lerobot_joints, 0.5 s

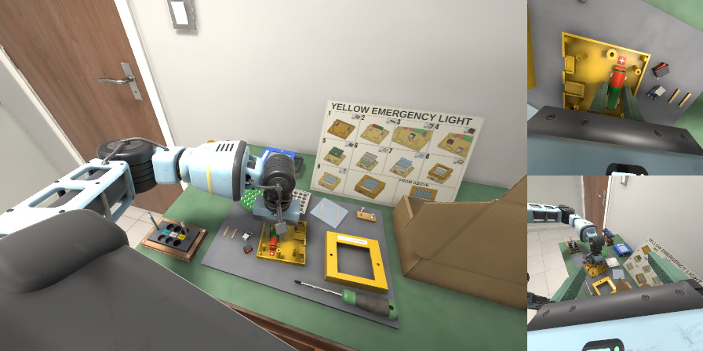R joints 81 57 -14 126 -71 72 -20, 376 -186 1350, 41 84 -35, 88 -25 41, 110. L joints 90 38 -88 106 -100 86 -96, 433 159 918, -6 -2 -100, -29 96 0, 26. Torso joints 485. Base. Camera 130 39 1416, 67 35 -66, 46 -89 0
{"right_j1.pos": 80.5, "right_j2.pos": 57.3, "right_j3.pos": -14.0, "right_j4.pos": 126.3, "right_j5.pos": -71.2, "right_j6.pos": 71.8, "right_j7.pos": -20.2, "right_grip.pos": 100, "left_j1.pos": 89.7, "left_j2.pos": 38.2, "left_j3.pos": -87.8, "left_j4.pos": 105.6, "left_j5.pos": -100.3, "left_j6.pos": 86.5, "left_j7.pos": -95.8, "left_grip.pos": 24, "t1.pos": 485.2, "forward.pos": 0.0, "left.pos": 0.0, "turn_left.pos": 0.0}

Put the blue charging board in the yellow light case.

{"right_j1.pos": 80.5, "right_j2.pos": 57.3, "right_j3.pos": -14.0, "right_j4.pos": 126.3, "right_j5.pos": -71.3, "right_j6.pos": 71.8, "right_j7.pos": -20.1, "right_grip.pos": 100, "left_j1.pos": 91.4, "left_j2.pos": 39.4, "left_j3.pos": -86.8, "left_j4.pos": 106.9, "left_j5.pos": -98.4, "left_j6.pos": 88.2, "left_j7.pos": -97.8, "left_grip.pos": 21, "t1.pos": 485.2, "forward.pos": 0.0, "left.pos": 0.0, "turn_left.pos": 0.0}
